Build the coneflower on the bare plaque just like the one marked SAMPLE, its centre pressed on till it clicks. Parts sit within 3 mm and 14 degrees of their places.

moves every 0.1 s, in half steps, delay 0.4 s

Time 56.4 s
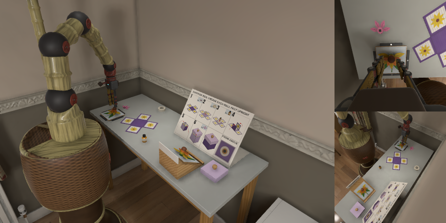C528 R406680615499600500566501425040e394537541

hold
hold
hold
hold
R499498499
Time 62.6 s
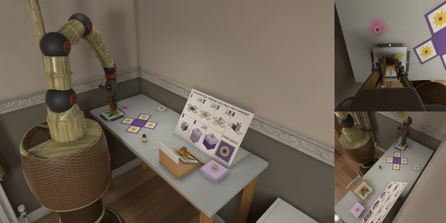C528 R407685614500600499566500425025e394539543

hold
hold
R499492496500500500531
R500474497
R500450497501500499500
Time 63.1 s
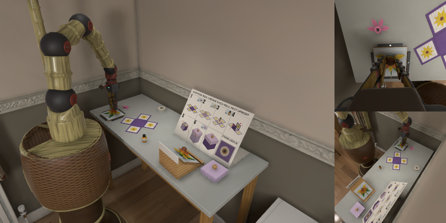C528 R407685614499600500566501425032e394539543

R499432499514500497500
R499426499528500494500
R499424499534500494500
R500428500531500494500
R501442501525500494500
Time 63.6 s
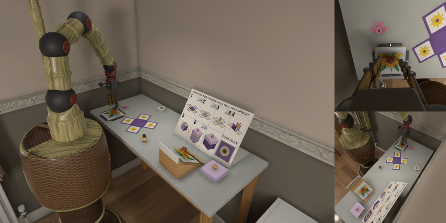C528 R407677614500600504566503425063e393534538

R500458503518500496500
R499476501510500499500
hold
R499496496
hold
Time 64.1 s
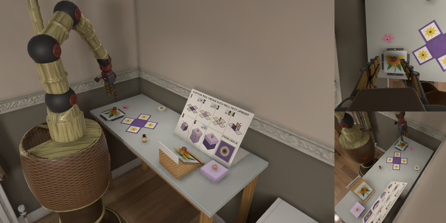C528 R407661615505596529566518427066e390524519

hold
hold
hold
hold
hold
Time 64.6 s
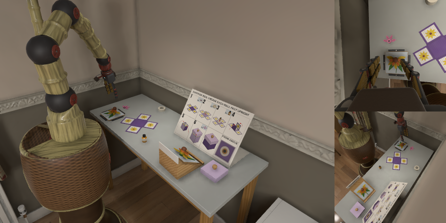C528 R407660615505595530566519428066e390523518

hold
hold
hold
hold
hold
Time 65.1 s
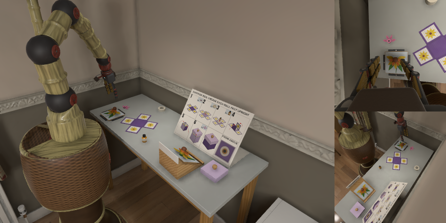C528 R407660615505595530566519428066e390523518

done
